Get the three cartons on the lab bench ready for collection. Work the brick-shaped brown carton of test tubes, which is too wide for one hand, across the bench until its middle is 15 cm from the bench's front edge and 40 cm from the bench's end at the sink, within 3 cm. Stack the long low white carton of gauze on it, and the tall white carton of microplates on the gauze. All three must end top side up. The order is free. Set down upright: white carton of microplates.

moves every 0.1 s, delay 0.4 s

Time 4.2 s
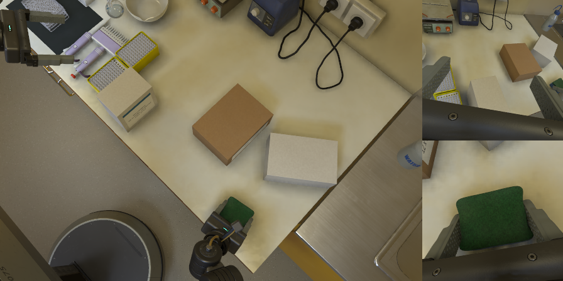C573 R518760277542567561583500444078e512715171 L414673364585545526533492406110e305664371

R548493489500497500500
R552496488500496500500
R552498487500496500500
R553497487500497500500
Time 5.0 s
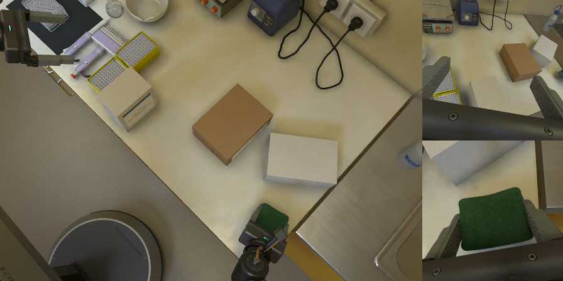C573 R547750270537567564586500450078e515703163 L414673364585545526533492406110e305664371

R548499489501497500500
R544500489500497500500
R532505492
R521511495
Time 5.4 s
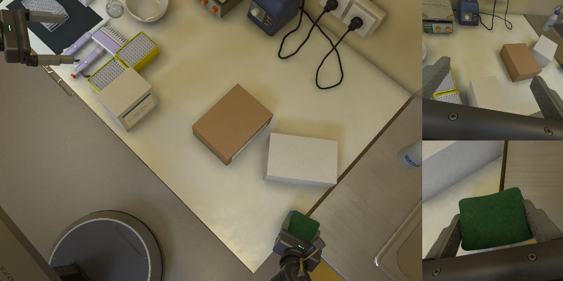C573 R568750266534567566589500454078e516700164 L414673364585545526533492406110e305664371

R510518497500500500500
R504519499500500500532
R500514500
hold
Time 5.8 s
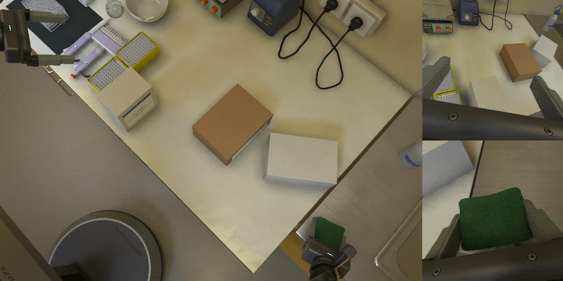C573 R581752263532567567590500457078e518700170 L414673364585545526533492406110e305664371

hold
hold
hold
hold
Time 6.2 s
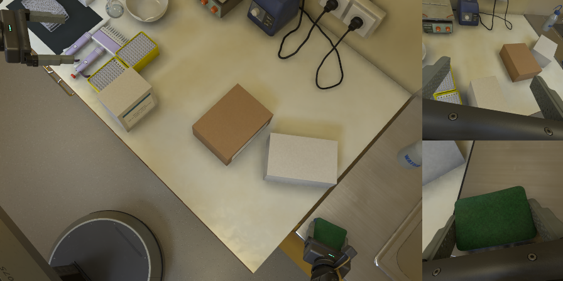C573 R582757263532567567590500457104e518702171 L414673364585545526533492406110e305664371

hold
R498485496
R495469494
R491457500500501500500
R486456512500502500470
R483466531500503500500
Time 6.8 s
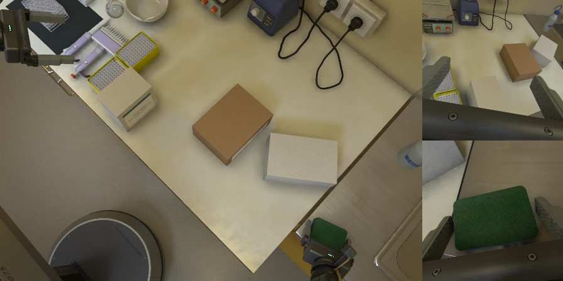C573 R582757262532567567590500457110e518701171 L414673364585545526533492406110e305664371

R481478546500504500500
R480488555500504501500
R480492555499505501500
R480495554499505500500
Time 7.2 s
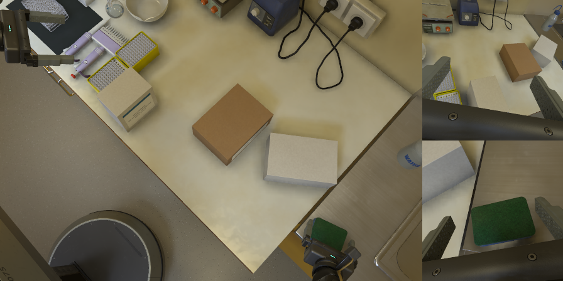C573 R579743263533567566589500455110e518696168 L414673364585545526533492406110e305664371

R480496554500505500500
R479498555500505500500
R479500555499505500500
R479500555499504500500
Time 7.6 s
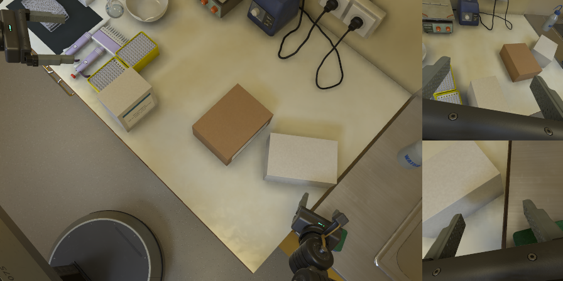C573 R571736282536568564587501450080e521697182 L414673364585545526533492406110e305664371

R479499555500504500500
R479499555500505500500
R480499554500505500500
R479500554499505500500
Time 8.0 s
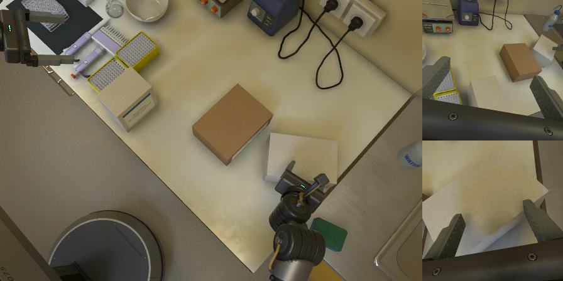C573 R562736307541568560583500444080e520699207 L414673364585545526533492406110e305664371

R479500555500505500500
R479500554500505500500
R479500554500505500500
R481499548500505500500
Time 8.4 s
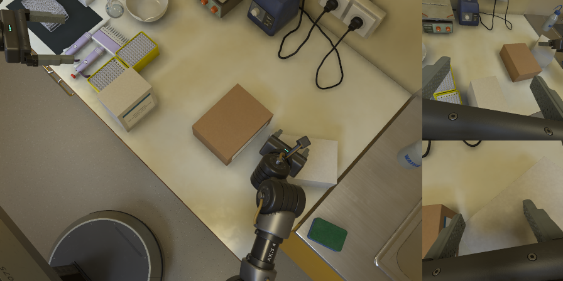C573 R554735329544569557579500439080e513697230 L414673364585545526533492406110e305664371

R484499542500504500500
R488499533500503499500
R491499525500502499500
R495500514
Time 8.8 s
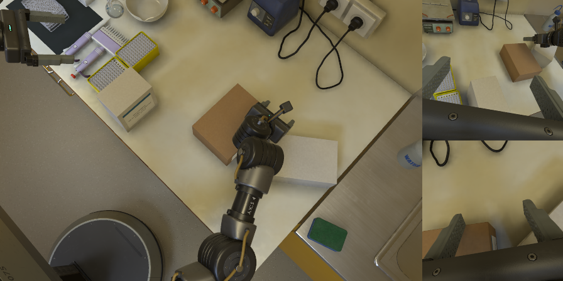C573 R545736351548569554575501433080e501692252 L414673364585545526533492406110e305664371

hold
hold
hold
hold
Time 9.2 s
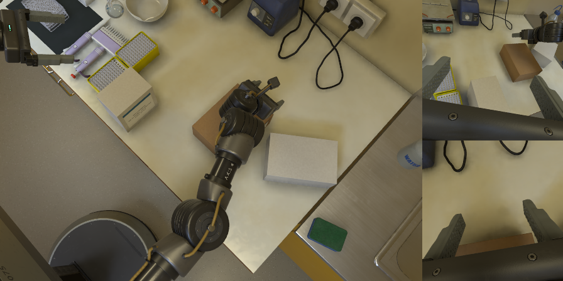C573 R540735363550569552572500431080e488686265 L414673364585545526533492406110e305664371

hold
R500510500
R500521499
R500528499
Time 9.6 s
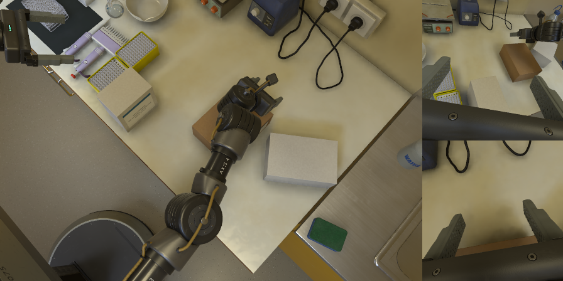C573 R540735364550569552572500430080e488686265 L414673364585545526533492406110e305664371

R499525499
R492517496
R485507492
R480501488
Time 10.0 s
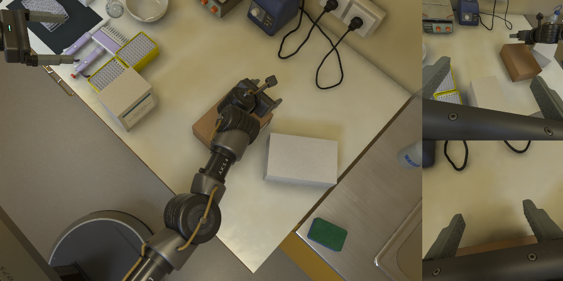C573 R540741363550569552572500430080e487690266 L414673364585545526533492406110e305664371

R477500487
R472500486
R468500486
R466501486
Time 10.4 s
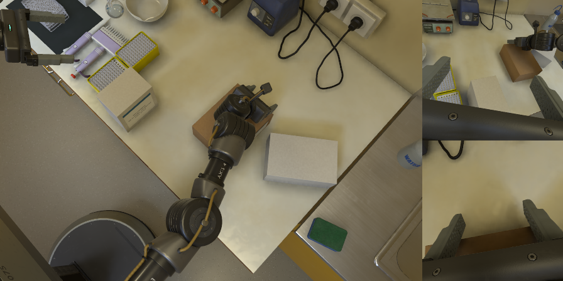C573 R537746362551569552572500430080e489694262 L414673365585545526533492406110e305664371

R467501487
R467502487
R466502487
R468503487
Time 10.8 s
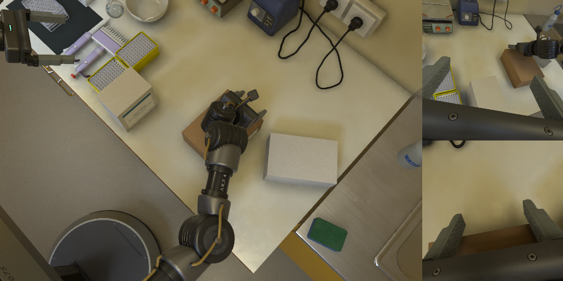C573 R526746356551569552572500431080e496702253 L414673364585545526533492406110e305664371

R471503489
R480503493
hold
R497503499
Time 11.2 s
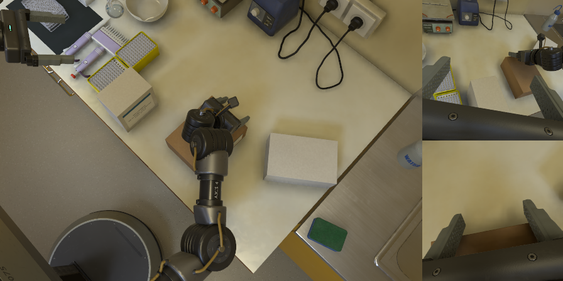C573 R513745351551569552572500431080e496707250 L414673364585545526533492406110e305664371

hold
hold
R501489502
R506476504500500501530
